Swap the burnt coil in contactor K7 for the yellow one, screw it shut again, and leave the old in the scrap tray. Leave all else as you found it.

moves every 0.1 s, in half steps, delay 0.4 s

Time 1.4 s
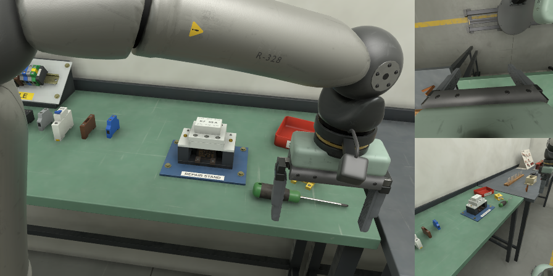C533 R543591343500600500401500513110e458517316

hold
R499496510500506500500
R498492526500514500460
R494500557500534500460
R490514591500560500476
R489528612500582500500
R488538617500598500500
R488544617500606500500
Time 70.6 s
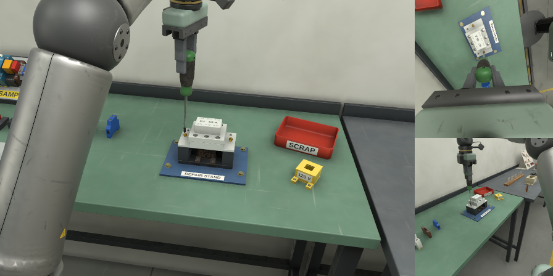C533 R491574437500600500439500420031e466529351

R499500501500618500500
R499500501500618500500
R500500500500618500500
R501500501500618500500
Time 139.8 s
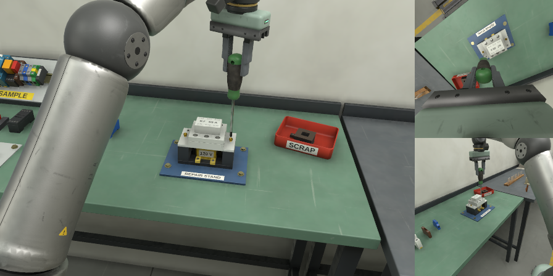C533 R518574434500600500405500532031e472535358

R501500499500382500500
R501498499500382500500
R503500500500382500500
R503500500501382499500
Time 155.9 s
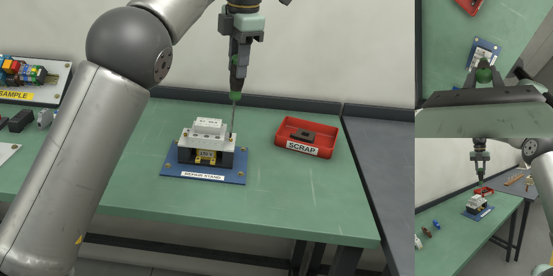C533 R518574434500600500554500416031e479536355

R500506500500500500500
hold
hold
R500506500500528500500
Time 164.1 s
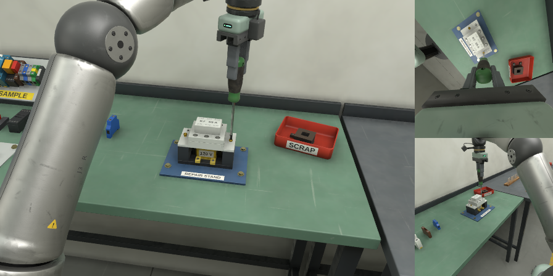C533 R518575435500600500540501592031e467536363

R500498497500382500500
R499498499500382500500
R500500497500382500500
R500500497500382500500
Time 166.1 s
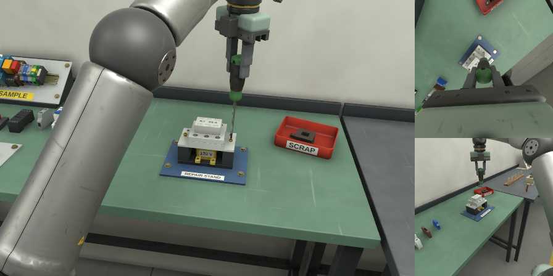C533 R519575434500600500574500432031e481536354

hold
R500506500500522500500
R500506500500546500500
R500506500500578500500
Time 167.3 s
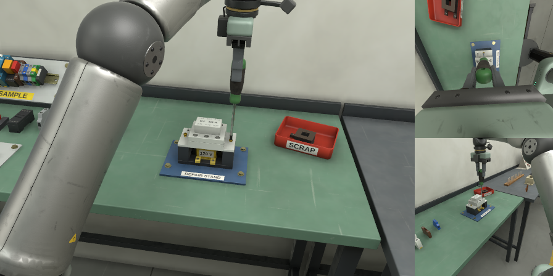C533 R518576433501600500467500406031e476534355

R497506506501622501500
R499506504503620500500
R499506504503620500500
R500506506503620500500
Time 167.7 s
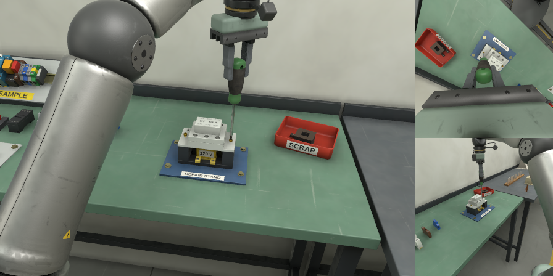C533 R518576433501600499406500467031e473534357

R502506507503620500500
R502506507503620500500
R503506506503622500500
R503506506501622499500
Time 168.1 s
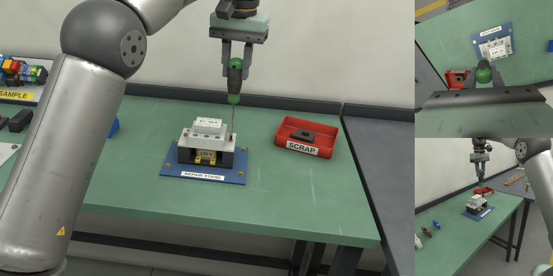C533 R518576434500600499415501553031e470535359

R503506506501620499500
R503506503501622499500
R503506503503622497500
R503506503501622499500
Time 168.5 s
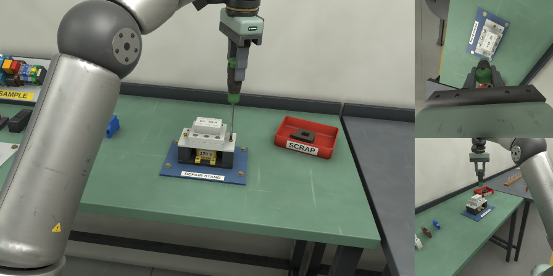C533 R518576434499600499489501599031e468536362

R504508501501618499500
R500500500500454500500
R499500501500408500500
hold
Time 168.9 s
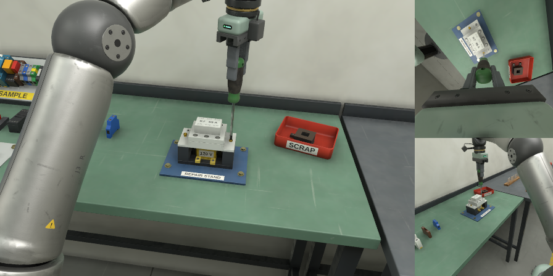C533 R518576434499600500569501572031e466536364

hold
hold
R500492500501500499500
R500482500
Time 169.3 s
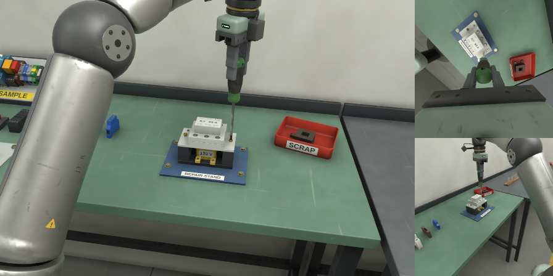C533 R518576434499600500555501584031e466536363

R500466500501486499500
R497464500501468499500
R490462502500438500500
R483456501500412500500
R479462502500402500500
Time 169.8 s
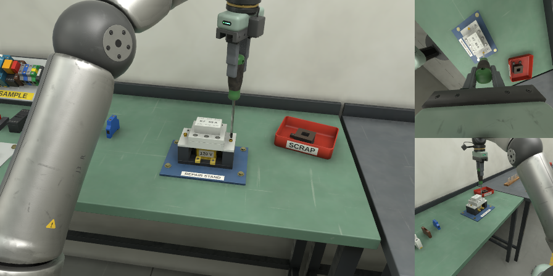C533 R518572434500600500551500586031e467537363

R473468503500400500500
R470476503500398500500
R469482504500398500500
R468486503500398500500
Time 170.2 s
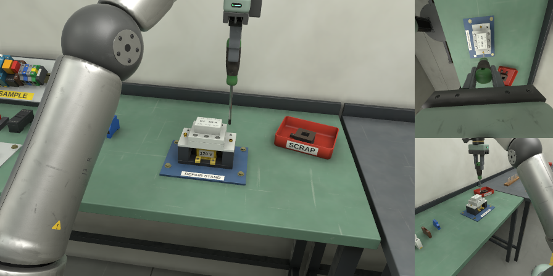C533 R515563435500600500494500600031e469537364

R466490504499398499500
R466494504499398499500
R466498504499398501500
R466502504499396501500
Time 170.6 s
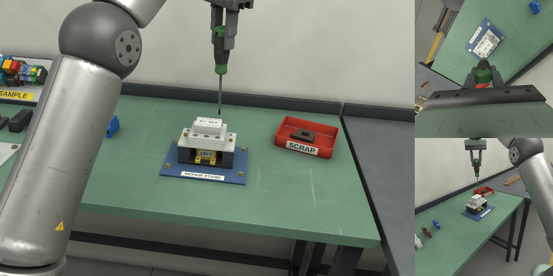C533 R508559435500600500426500567031e468536362

R466508504500398500500
R466514504500398500500
R468520503500398500500
R472532504501398501500
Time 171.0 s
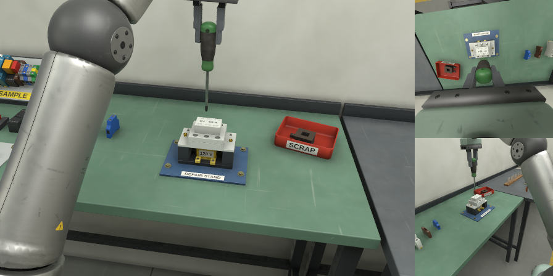C533 R501559436500600499400500496031e466534360

R476536502501400501500
R486538501500410500500
R492536500500420500500
R497524500500418500500
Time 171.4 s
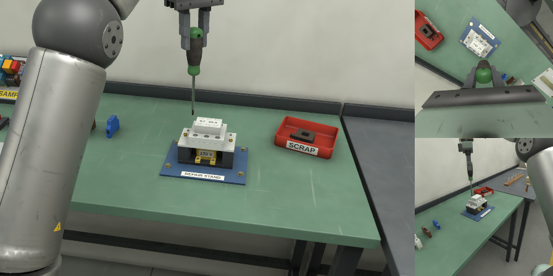C533 R493564437500600500432500427031e464530355

R499512501500408500500
R500506500500402500500
R501506499500400500500
R500506500500402500500
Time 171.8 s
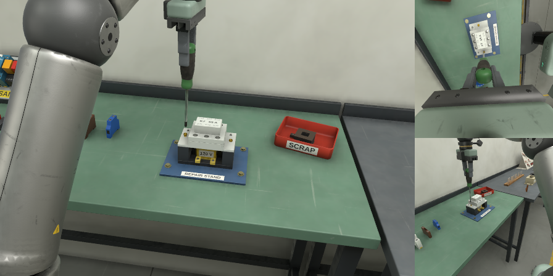C533 R491571437500600500491500400031e464529352

R500506500500408500500
R500504500500432500500
R500504500500458500500
R500502500500480500500
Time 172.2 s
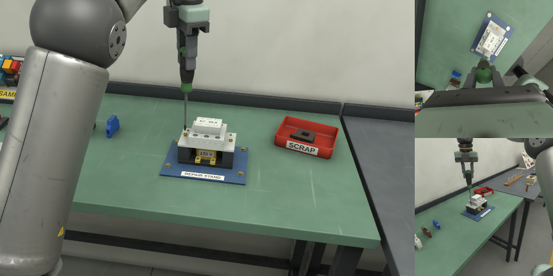C533 R491572437500600500561500421031e467529351

R500500500500494500500
hold
hold
R500502500
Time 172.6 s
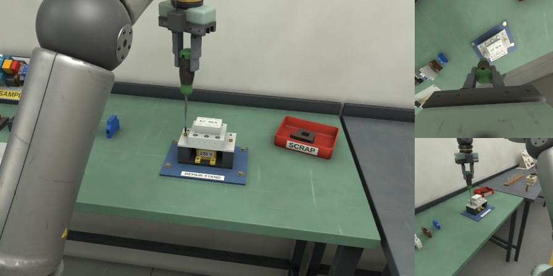C533 R491573437500600500585500448031e468529351

R500504500
R500510500
R500514500
R500510500
hold
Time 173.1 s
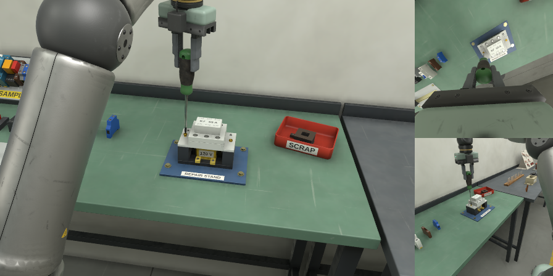C533 R491574437500600500585500448031e468529351

hold
R501510501499528501500
R500510500499560501500
R499508499499588501500
R497508500499608499500
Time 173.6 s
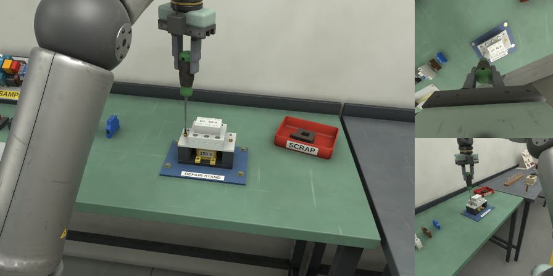C533 R491575437500600501585500448031e468529350

R497508500499618501500
R497508500499620501500
R497508500499620501500
R496508502500620500500
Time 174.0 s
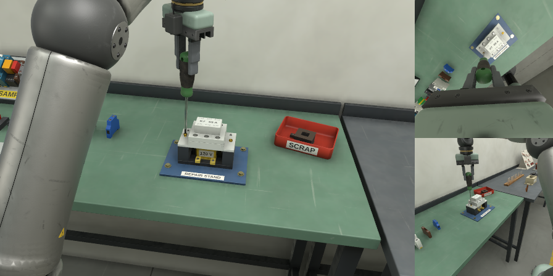C533 R491575437500600501549500413031e465528351

R496508502500620500500
R496508504501618501500
R496508504501618501500
R497508506501620501500
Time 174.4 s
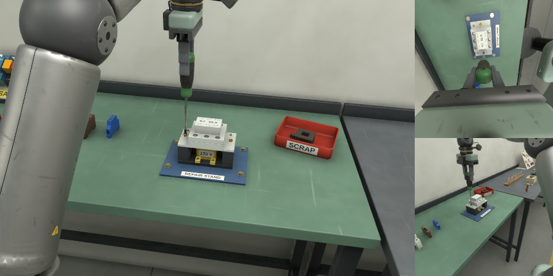C533 R491575437501600500463500407031e462528352

R497508506501620501500
R497508506501620501500
R499508504503620500500
R500508506503618500500
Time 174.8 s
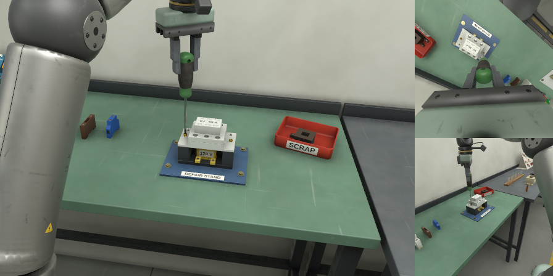C533 R490575437501600499404500471031e459528353

R502508507503618500500
R502508507501620499500
R502508504501620499500
R503508503501620499500
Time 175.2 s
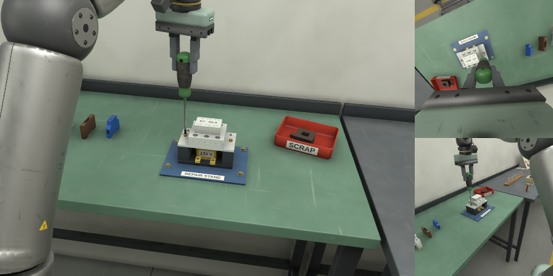C533 R490575437500600499418500557031e457528355

R503508503501620499500
R503506503500606497500
R503500503501542499500
R501492501501468499500
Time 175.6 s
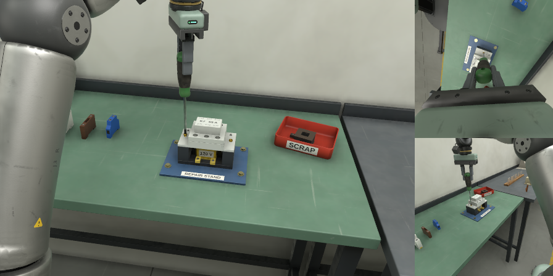C533 R490575438499600499493501600031e454529356

R499490501501418499500
R499494501501394499500
R499498499500384500500
R499500499500382500500
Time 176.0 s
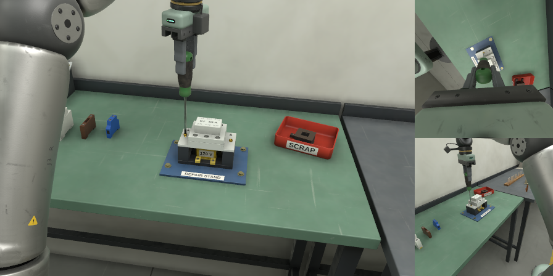C533 R491575438499600499541501591031e453529357

R499498499500382500500
R499500499500382500500
R500500497499382501500
R500500497500382500500
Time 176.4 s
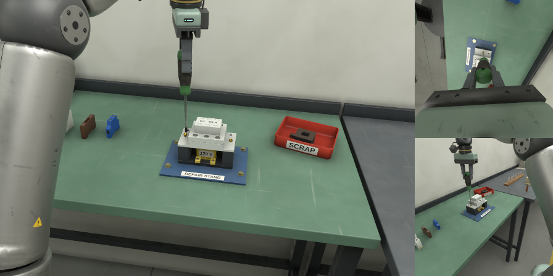C533 R490574438500600500463500593031e456529355

R500500497500382500500
R500498497500382500500
R501500499500382500500
R501500499500382500500
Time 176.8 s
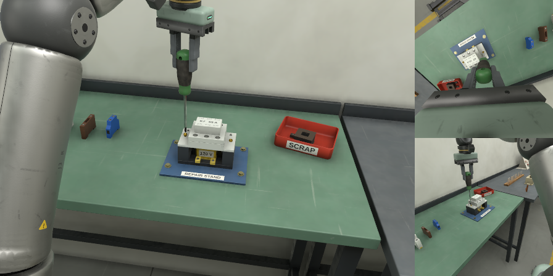C533 R490574438500600500404500529031e458528354

R501500499500382500500
R503500500500382500500
R503500500500382500500
R503500500500382500500
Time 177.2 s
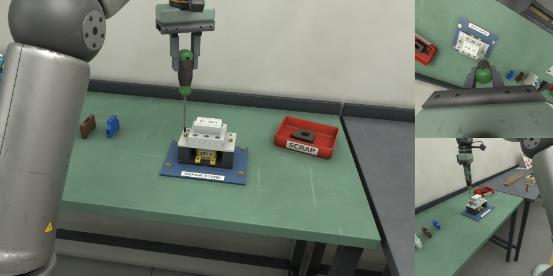C533 R490574437500600500417500444031e461528352

R501500501500382500500
R501500501500382500500
R501500501500382500500
R501500501500390500500
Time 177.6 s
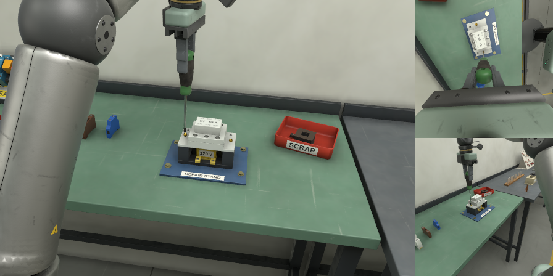C533 R491574437500600500493500400031e464528352

R499508501500432500500
R500514500500476500500
R500510500
hold
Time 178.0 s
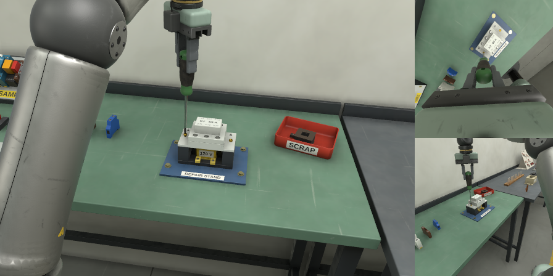C533 R491574437500600500573500431031e467529351

hold
R500508500499528501500
R500508500499560501500
R499508499500590500500
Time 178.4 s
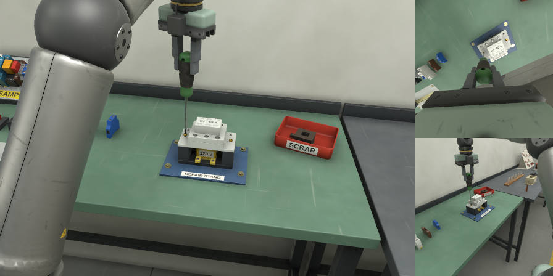C533 R491575437500600500585500448031e468529351

R499508499500610500500
R497508500499618501500
R497508500499620501500
R496508502500620500500
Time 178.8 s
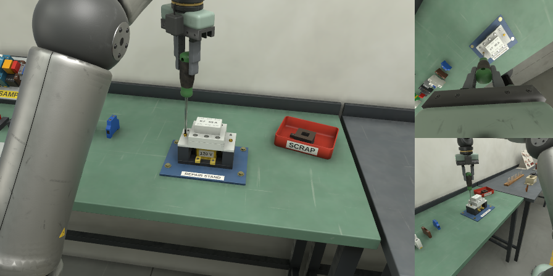C533 R491575437500600500558500419031e466528351

R496508502500622500500
R497508503500620503500
R497508503501620501500
R497508503501620501500
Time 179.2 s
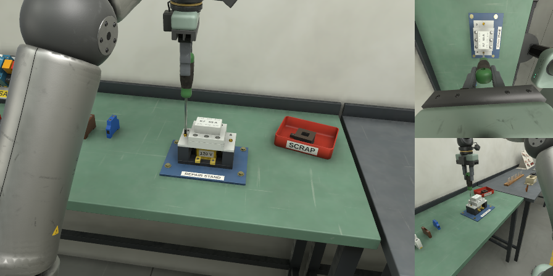C533 R491575437501600500474500403031e463528351

R499508504500622500500
R499508504501622501500
R499508504501620501500
R499508504500620500500
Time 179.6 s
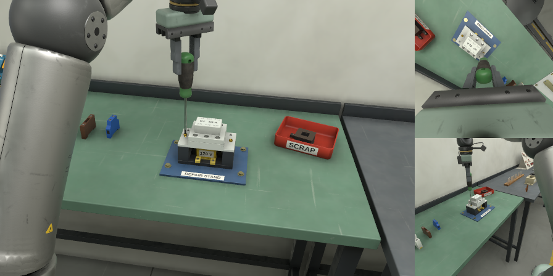C533 R490575437501600500408500460031e460528353

R500508506500620500500
R500508506501622499500
R502508504501622499500
R502508504500622500500
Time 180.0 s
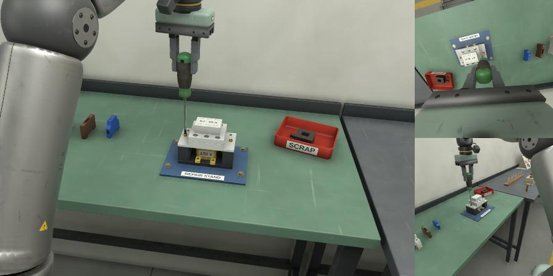C533 R490575437500600499412500547031e457528354

R503508503501620499500
R503508503501620499500
R503506503501608499500
R501500501500544500500
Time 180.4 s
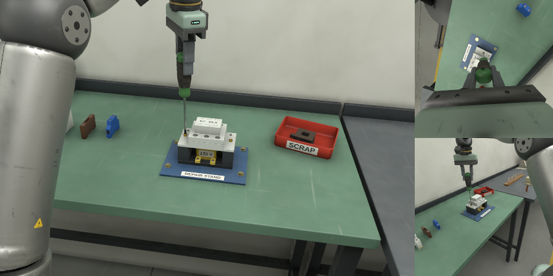C533 R490575438500600499482501598031e455529356

R501492501500470500500
R499490501501420499500
R497494500501394499500
R497498497500384500500
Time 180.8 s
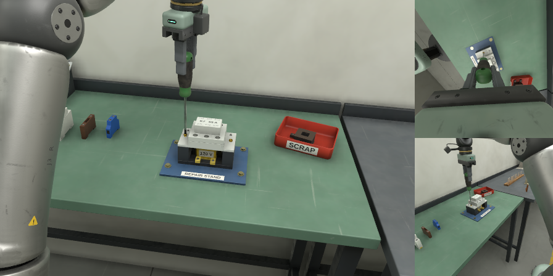C533 R491575438500600499545501589031e453529357

R499500499499382501500
R499500499499382501500
R499500499500382500500
R500498497500382500500
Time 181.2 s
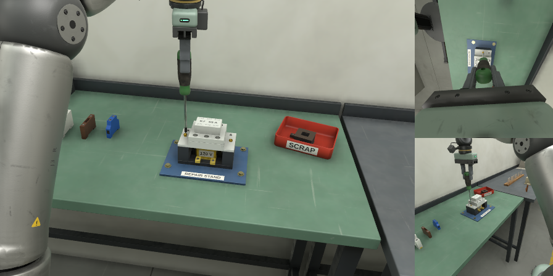C533 R490574438500600500474500597031e455529356

R500498497500382500500
R501500499500382500500
R501500499500382500500
R501500499499382501500
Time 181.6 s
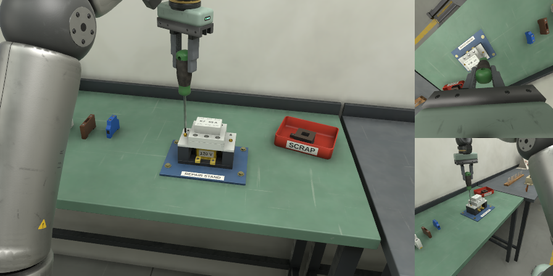C533 R490574437500600500408500540031e457528354

R501502499499382501500
R501500499500382500500
R501500499500382500500
R503500500501382501500
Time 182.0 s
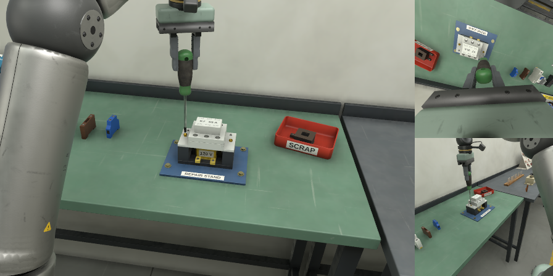C533 R490574437500600500412500453031e460528353

R503500500501382501500
R503498500500380500500
R501500501500382500500
R501500501500382500500
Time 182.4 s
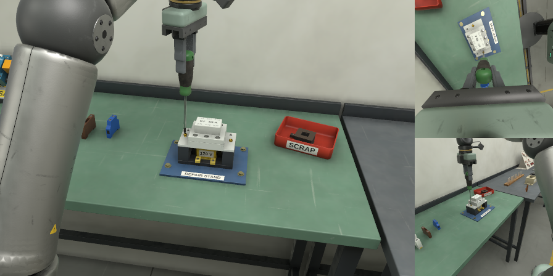C533 R491574437500600500481500402031e463528352

R501500501500390500500
R500508503500432500500
R500516500500476500500
R499510499
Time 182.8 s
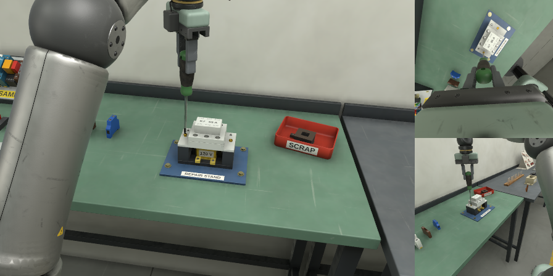C533 R491574437500600500565500424031e467529351

hold
hold
R500508500499530501500
R500508500499560501500
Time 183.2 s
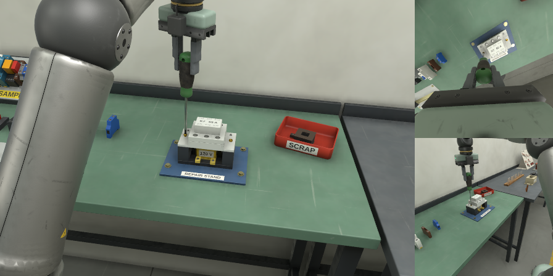C533 R491575437501600500585500448031e468529350

R499508499499588501500
R499508499500610500500
R497508500500618500500
R497508500499620501500
